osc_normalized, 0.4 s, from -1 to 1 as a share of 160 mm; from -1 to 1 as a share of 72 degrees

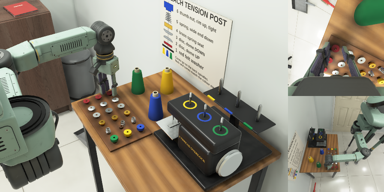R 591 414 27, 0 0 -100, 43 -90 0, 36. Base. Camera 220 -506 715, 40 70 -59, 85 -52 -3

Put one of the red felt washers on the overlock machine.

[0.002, 0.000, -0.002, 0.000, 0.000, -0.004, 0.72, 0.000, 0.000, 0.000]
